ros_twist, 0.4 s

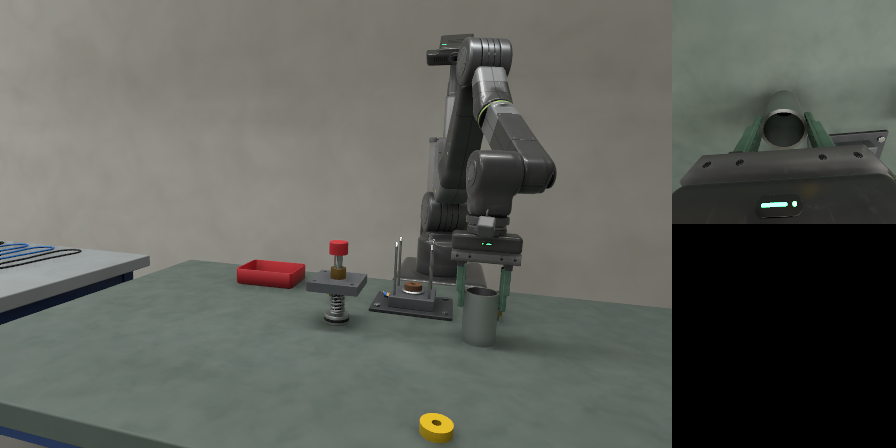R 559 85 72, 0 0 -100, 0 -100 0, 58. Base. Camera 1302 32 300, -95 -28 -14, -28 96 3

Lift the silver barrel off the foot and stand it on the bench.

twist: {linear: {x: -0.001, y: 0.000, z: -0.001}, angular: {x: 0.00, y: 0.00, z: 0.02}}
gripper: {position: 0.076}
cmd_vel: {linear: {x: 0.000, y: 0.000}, angular: {z: 0.000}}
